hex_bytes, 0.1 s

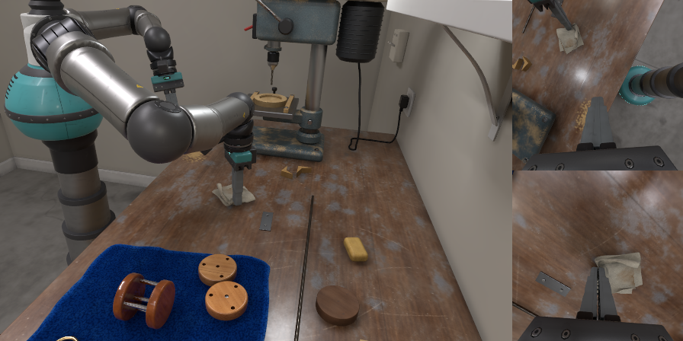R -27 449 712, 1 100 0, -38 0 93, 2. L -207 339 917, 23 94 -24, -93 14 -33, 0. Camera 466, 2 46 89, 100 -4 0

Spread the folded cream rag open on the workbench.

800800800800800800F52800800800800800800F32
